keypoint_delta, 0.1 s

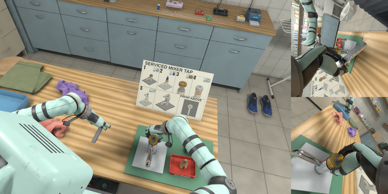R 91 865 518, 1 100 -1, -86 1 51, 41, tips 11 11 105, 18 66 105, 3 65 105. L -152 790 533, 19 91 37, -89 0 46, 21, tips 13 -20 104, 18 -53 106, 4 -54 105. Base. Camera 1001, 4 74 68, 100 -6 0

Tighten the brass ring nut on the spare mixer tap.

R499501499469500493525498509t505523496i499488498m500495499 L500500500513499493486499506t503478493i499515494m500505498 B500500500
